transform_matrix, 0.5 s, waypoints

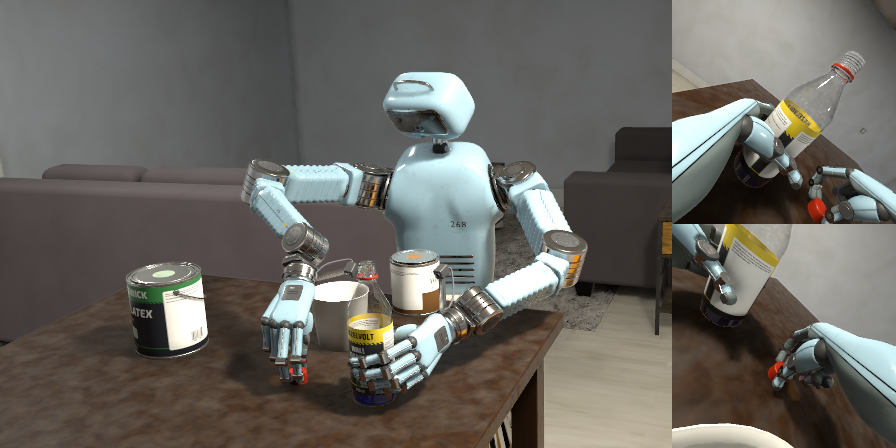R 753 -189 910, 0 0 -100, 100 -1 0, 30, tips 16 67 127, 26 113 127, 7 113 127, -9 63 71, -20 61 62. L 801 -56 962, 3 -98 -19, -100 -3 0, 84, tips 16 -35 127, 25 -136 127, 6 -136 127, -11 -138 122, -27 -139 106. Camera 2078 235 1531, -94 -24 -25, -23 97 -7
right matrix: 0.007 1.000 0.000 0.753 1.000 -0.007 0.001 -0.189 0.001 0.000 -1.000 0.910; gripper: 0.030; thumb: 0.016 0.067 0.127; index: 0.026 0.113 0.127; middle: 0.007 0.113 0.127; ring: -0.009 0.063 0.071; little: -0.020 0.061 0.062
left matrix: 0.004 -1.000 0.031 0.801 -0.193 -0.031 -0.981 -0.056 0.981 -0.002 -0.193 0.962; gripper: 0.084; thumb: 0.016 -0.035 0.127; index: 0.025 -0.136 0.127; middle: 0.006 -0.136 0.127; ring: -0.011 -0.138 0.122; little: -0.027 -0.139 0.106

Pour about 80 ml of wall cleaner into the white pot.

right gripper: 0.010; thumb: 0.018 0.090 0.121; index: 0.024 0.099 0.124; middle: 0.007 0.099 0.123; ring: -0.009 0.062 0.066; little: -0.020 0.061 0.057
left matrix: 0.004 -1.000 0.030 0.802 -0.193 -0.030 -0.981 -0.056 0.981 -0.002 -0.193 0.962; gripper: 0.080; thumb: 0.016 -0.033 0.126; index: 0.025 -0.126 0.127; middle: 0.006 -0.134 0.127; ring: -0.011 -0.135 0.122; little: -0.027 -0.133 0.106
